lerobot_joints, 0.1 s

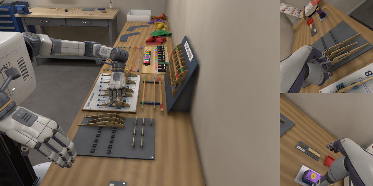R joints 79 88 -50 120 -96 84 -148, 450 -396 263, 0 -1 -100, 100 0 0, 96, tips 15 -12 123, 21 106 124, 4 106 125, -13 107 122, -28 104 102. L joints 66 43 -64 100 100 -70 -40, 512 98 84, -1 -6 -100, -2 100 -6, 10, tips 15 -35 124, 24 -59 126, 6 -59 125, -10 -40 66, -21 -39 60. Torso joints 667. Base. Camera 691 -707 646, -6 84 -54, 100 7 1
{"right_j1.pos": 79.4, "right_j2.pos": 87.5, "right_j3.pos": -50.2, "right_j4.pos": 120.5, "right_j5.pos": -95.9, "right_j6.pos": 84.3, "right_j7.pos": -147.7, "right_grip.pos": 100, "right_thumb_x.pos": 14.9, "right_thumb_y.pos": -12.0, "right_thumb_z.pos": 123.1, "right_index_x.pos": 21.1, "right_index_y.pos": 105.6, "right_index_z.pos": 124.2, "right_middle_x.pos": 3.9, "right_middle_y.pos": 106.3, "right_middle_z.pos": 125.3, "right_ring_x.pos": -12.5, "right_ring_y.pos": 106.7, "right_ring_z.pos": 121.6, "right_little_x.pos": -28.1, "right_little_y.pos": 104.4, "right_little_z.pos": 102.2, "left_j1.pos": 66.5, "left_j2.pos": 43.4, "left_j3.pos": -64.2, "left_j4.pos": 99.6, "left_j5.pos": 100.0, "left_j6.pos": -69.7, "left_j7.pos": -39.9, "left_grip.pos": 10, "left_thumb_x.pos": 14.9, "left_thumb_y.pos": -34.6, "left_thumb_z.pos": 124.0, "left_index_x.pos": 24.1, "left_index_y.pos": -59.2, "left_index_z.pos": 125.8, "left_middle_x.pos": 6.2, "left_middle_y.pos": -59.3, "left_middle_z.pos": 125.1, "left_ring_x.pos": -9.7, "left_ring_y.pos": -39.9, "left_ring_z.pos": 66.1, "left_little_x.pos": -21.3, "left_little_y.pos": -39.3, "left_little_z.pos": 59.5, "t1.pos": 667.3, "forward.pos": 0.0, "left.pos": 0.0, "turn_left.pos": 0.0}

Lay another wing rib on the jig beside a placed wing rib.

{"right_j1.pos": 79.4, "right_j2.pos": 87.6, "right_j3.pos": -50.2, "right_j4.pos": 120.5, "right_j5.pos": -95.9, "right_j6.pos": 84.2, "right_j7.pos": -147.7, "right_grip.pos": 100, "right_thumb_x.pos": 14.9, "right_thumb_y.pos": -12.0, "right_thumb_z.pos": 123.1, "right_index_x.pos": 21.1, "right_index_y.pos": 105.6, "right_index_z.pos": 124.2, "right_middle_x.pos": 3.9, "right_middle_y.pos": 106.3, "right_middle_z.pos": 125.3, "right_ring_x.pos": -12.6, "right_ring_y.pos": 106.7, "right_ring_z.pos": 121.6, "right_little_x.pos": -28.1, "right_little_y.pos": 104.4, "right_little_z.pos": 102.2, "left_j1.pos": 67.7, "left_j2.pos": 36.6, "left_j3.pos": -66.0, "left_j4.pos": 99.3, "left_j5.pos": 95.3, "left_j6.pos": -68.4, "left_j7.pos": -33.7, "left_grip.pos": 10, "left_thumb_x.pos": 14.2, "left_thumb_y.pos": -35.0, "left_thumb_z.pos": 124.1, "left_index_x.pos": 24.0, "left_index_y.pos": -58.9, "left_index_z.pos": 125.8, "left_middle_x.pos": 6.2, "left_middle_y.pos": -59.1, "left_middle_z.pos": 125.1, "left_ring_x.pos": -9.7, "left_ring_y.pos": -40.0, "left_ring_z.pos": 66.3, "left_little_x.pos": -21.0, "left_little_y.pos": -39.1, "left_little_z.pos": 59.6, "t1.pos": 667.3, "forward.pos": 0.0, "left.pos": 0.2, "turn_left.pos": 0.0}
